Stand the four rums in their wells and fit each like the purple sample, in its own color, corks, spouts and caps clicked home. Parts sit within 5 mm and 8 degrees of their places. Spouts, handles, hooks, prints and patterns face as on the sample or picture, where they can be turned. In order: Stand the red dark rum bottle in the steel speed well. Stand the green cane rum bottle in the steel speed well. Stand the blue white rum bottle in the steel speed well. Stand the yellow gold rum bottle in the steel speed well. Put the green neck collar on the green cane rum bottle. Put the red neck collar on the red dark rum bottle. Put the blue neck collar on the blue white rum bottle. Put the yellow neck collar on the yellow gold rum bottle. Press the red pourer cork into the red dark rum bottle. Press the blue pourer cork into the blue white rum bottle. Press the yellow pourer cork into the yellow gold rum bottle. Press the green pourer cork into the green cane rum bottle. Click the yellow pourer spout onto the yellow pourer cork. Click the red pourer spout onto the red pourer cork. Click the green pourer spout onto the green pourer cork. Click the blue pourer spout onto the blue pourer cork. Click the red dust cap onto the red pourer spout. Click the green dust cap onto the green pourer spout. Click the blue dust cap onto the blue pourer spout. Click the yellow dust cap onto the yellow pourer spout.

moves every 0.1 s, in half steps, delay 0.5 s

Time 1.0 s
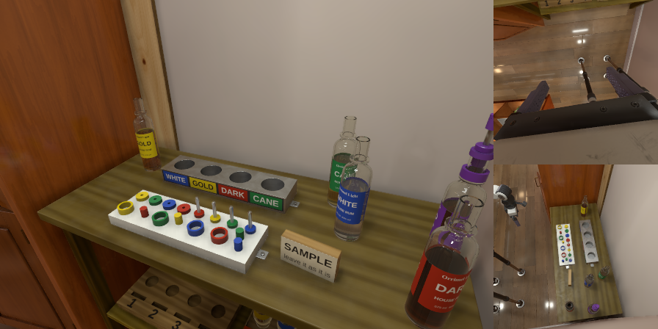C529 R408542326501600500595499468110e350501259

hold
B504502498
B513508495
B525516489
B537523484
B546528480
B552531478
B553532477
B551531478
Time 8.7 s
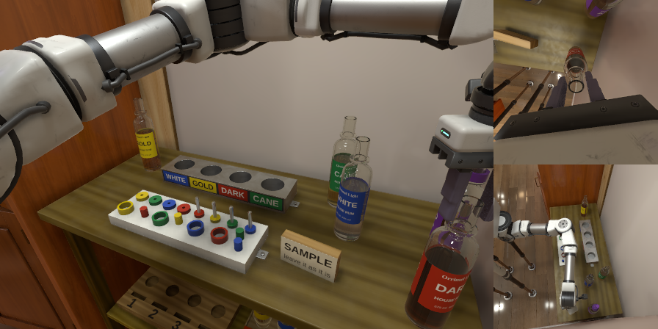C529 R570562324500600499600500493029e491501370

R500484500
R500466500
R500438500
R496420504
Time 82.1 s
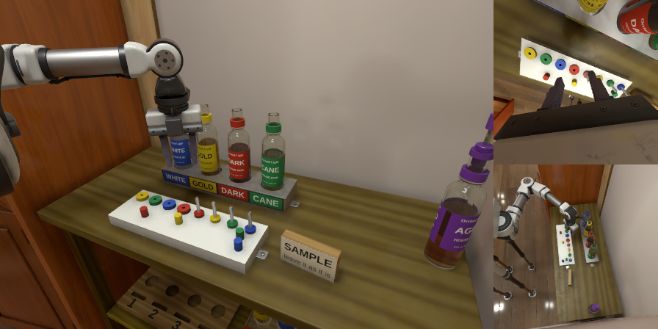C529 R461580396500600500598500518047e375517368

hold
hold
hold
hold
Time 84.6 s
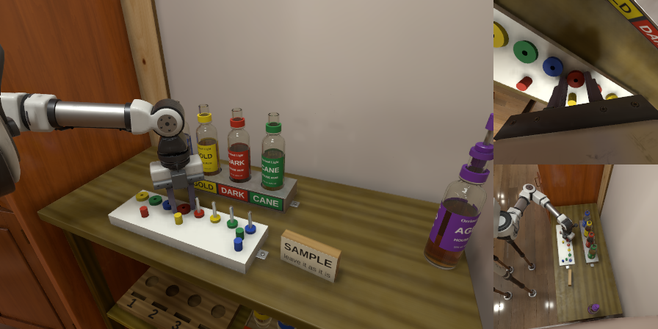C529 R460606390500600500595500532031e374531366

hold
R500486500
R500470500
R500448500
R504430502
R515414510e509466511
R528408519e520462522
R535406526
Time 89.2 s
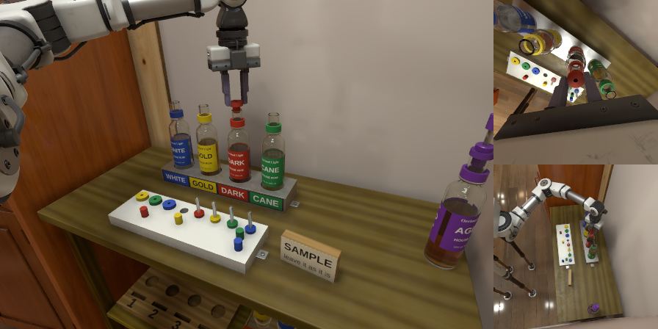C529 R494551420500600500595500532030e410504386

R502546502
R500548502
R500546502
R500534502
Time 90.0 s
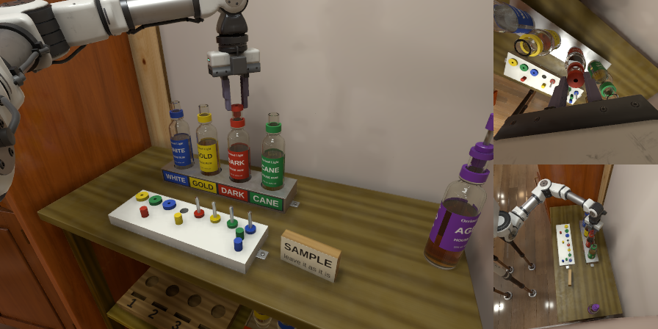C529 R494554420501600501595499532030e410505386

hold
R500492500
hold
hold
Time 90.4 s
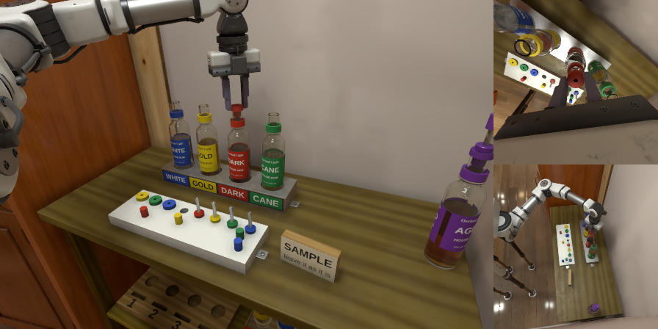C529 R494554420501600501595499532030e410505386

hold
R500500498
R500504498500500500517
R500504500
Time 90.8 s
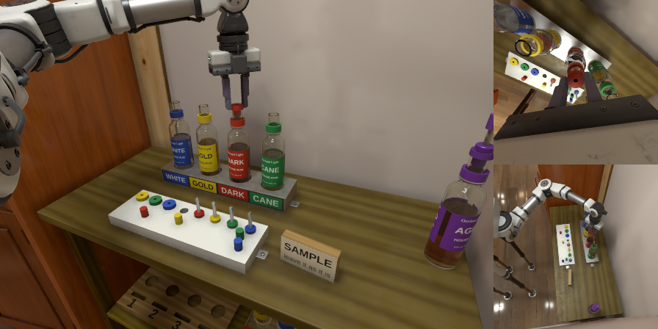C529 R494553420500600500595500532030e410504386

hold
hold
hold
hold
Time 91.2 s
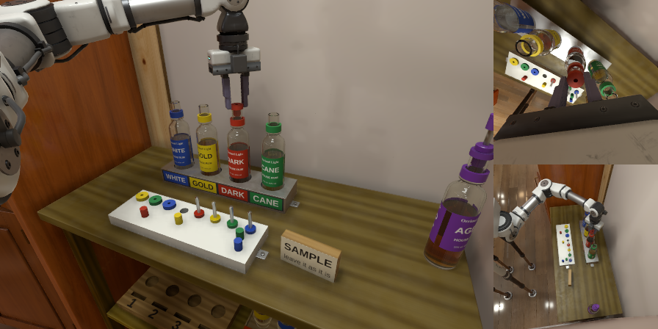C529 R494553420500600500595500532030e410504386

hold
hold
R498488498
R494472497
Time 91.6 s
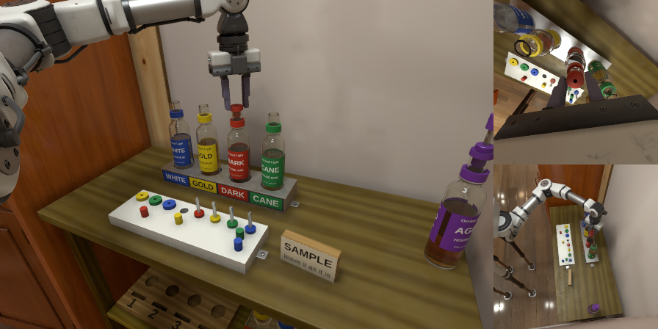C529 R494554420500600500595500532042e410505386

R473464487
R449468474
R424486463
R412508458
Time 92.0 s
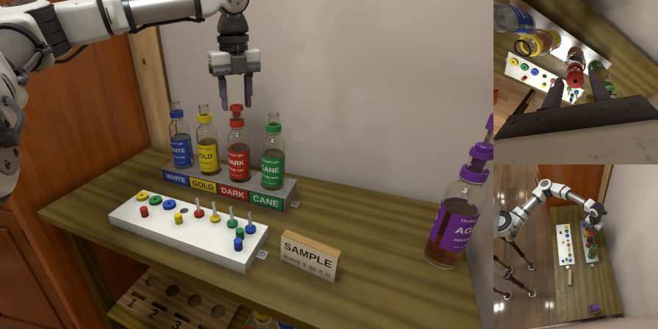C529 R494554420500600500595500532047e410505386

R414538456
R424562459
R436580465
R443588468
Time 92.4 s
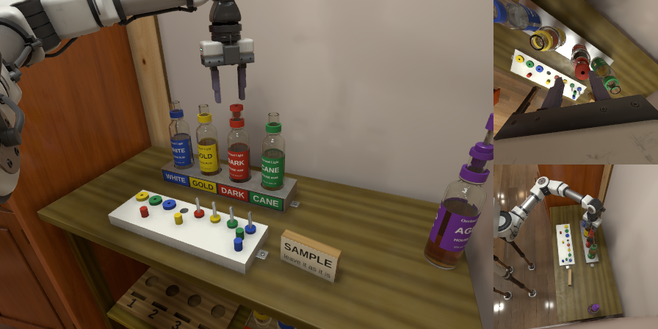C529 R488547418500600500595500532047e405502384

R451592470500500502500
R455596473e457554469
R459598473
R459596473
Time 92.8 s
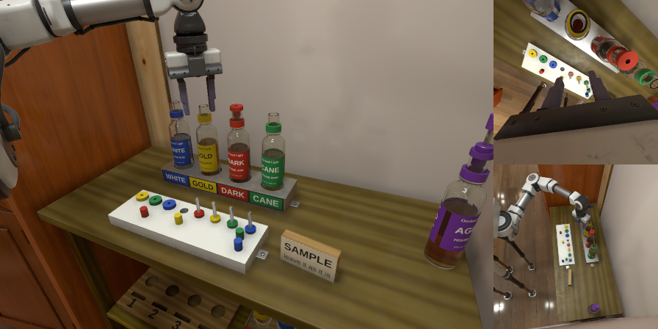C529 R471554409500600500595500532047e387506376

R460590475
R464580476
R474564481
R481548488
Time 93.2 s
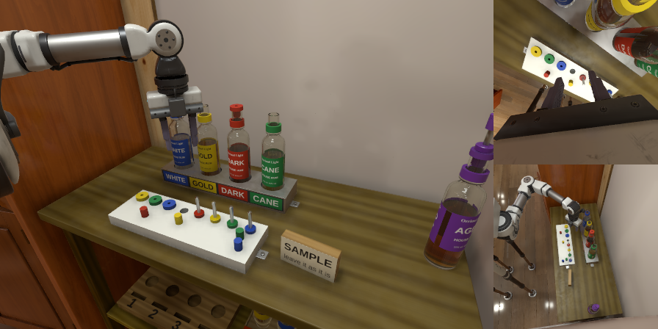C529 R460573403500600500595500532047e376516368

R489530493
R496516498
R500506500
R500502500
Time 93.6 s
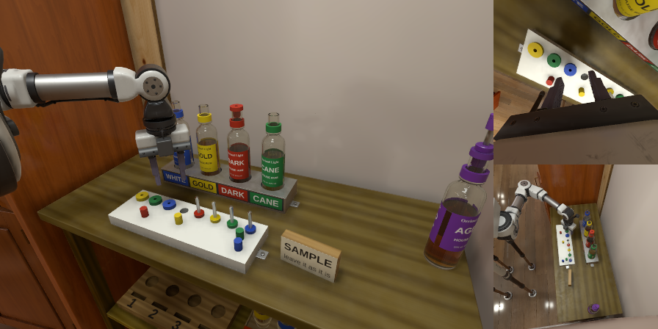C529 R452592397500600500595500532047e369525361

hold
hold
hold
hold
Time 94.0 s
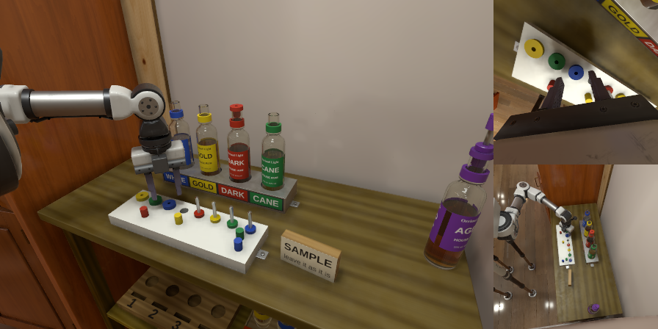C529 R450599395500600500595500532047e367528359

hold
R500514500
R500530500e500520498
R500534500e502526498
R500530500
hold
R500506500
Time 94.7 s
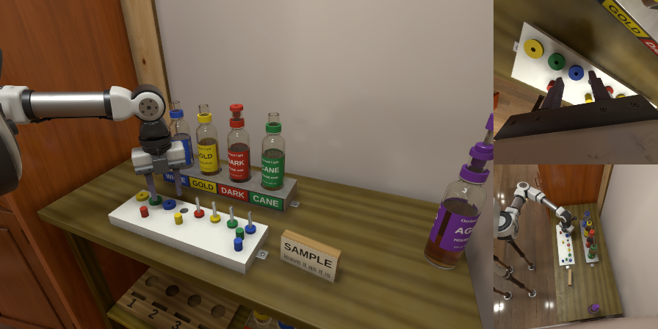C529 R450600395500600500595500532047e367529359

hold
R500500500500500500460
R500500500500500500460
R500500500500500500460
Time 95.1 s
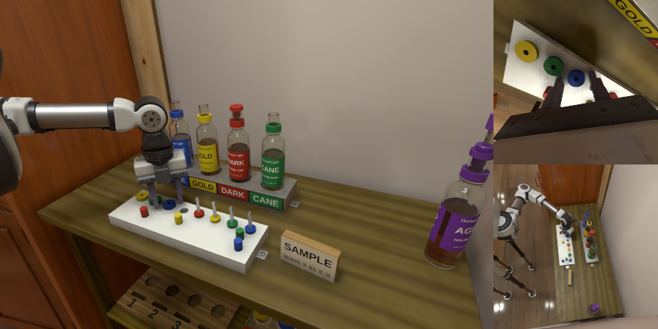C529 R450606395500600500595500532047e367533359

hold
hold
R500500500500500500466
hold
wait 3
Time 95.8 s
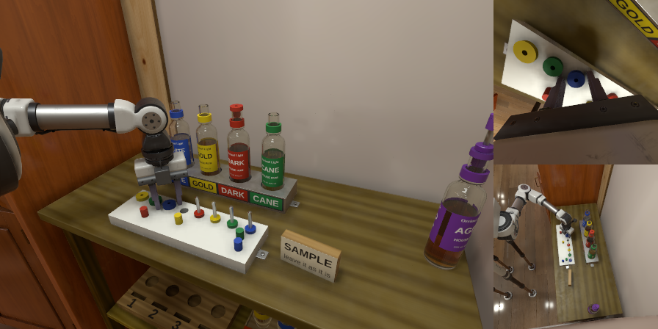C529 R450606395500600500595500532035e367533359

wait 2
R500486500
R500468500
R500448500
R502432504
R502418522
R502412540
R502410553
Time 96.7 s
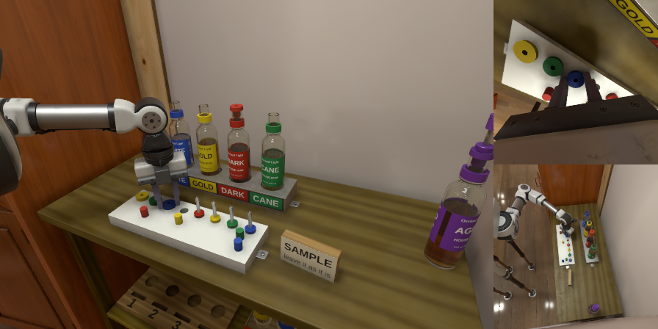C529 R450605395500600500595500532030e367532359

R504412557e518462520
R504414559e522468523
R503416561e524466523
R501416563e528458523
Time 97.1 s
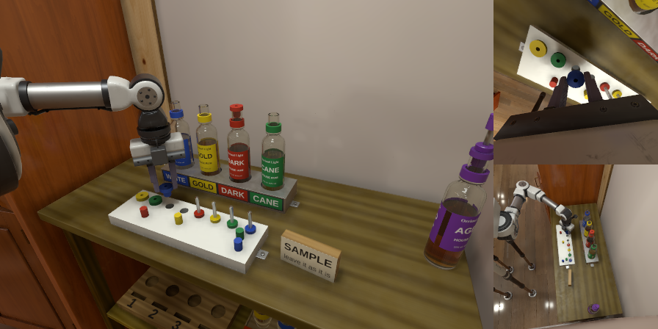C529 R450592397500600500595500532031e367525359

R501416561
R503416563
R503422567
R502440573
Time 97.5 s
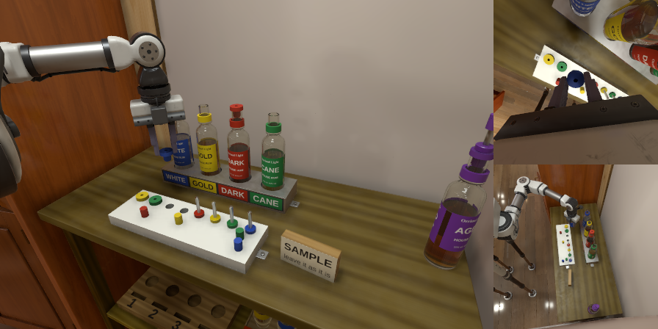C529 R450573409500600500595500532030e371517364

R502458575
R501480564
R500494550
R498502532
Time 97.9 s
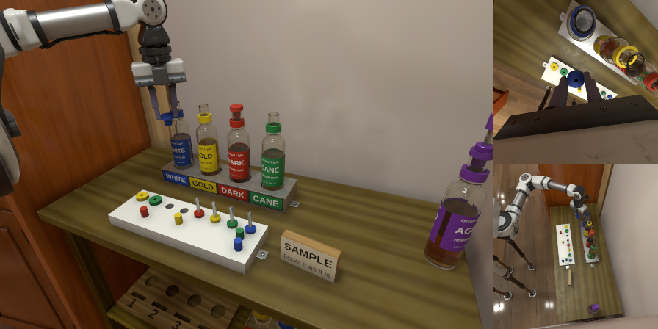C529 R451555422500600500595500532030e378508369

R500502518
hold
hold
hold
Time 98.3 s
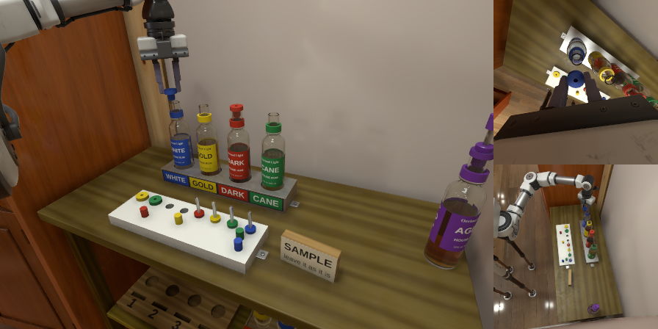C529 R451546437500600499595500532030e387503375

hold
hold
hold
hold
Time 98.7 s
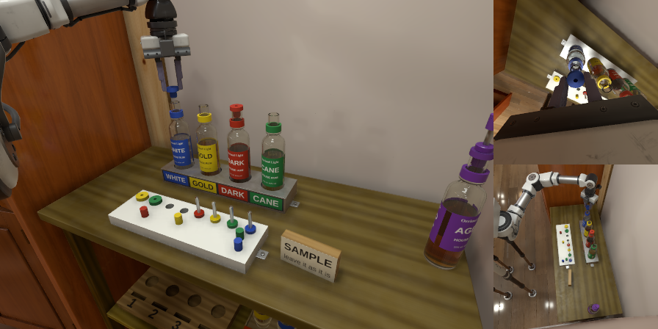C529 R451546441500600500595500532030e389503377

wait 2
R500508502
R500514504
R500518502
R500518500
R498516500
R498512500
R500506500
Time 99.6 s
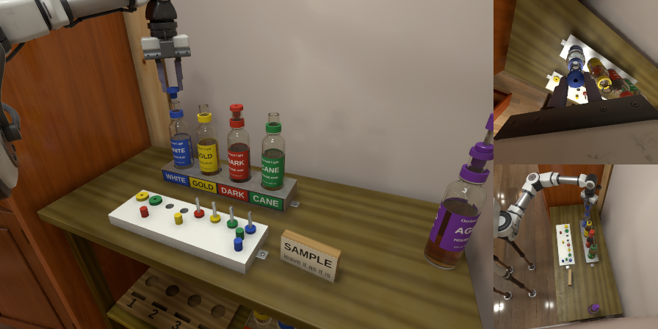C529 R451547441500600500595500532030e389503377

hold
hold
R500508500
R500514500
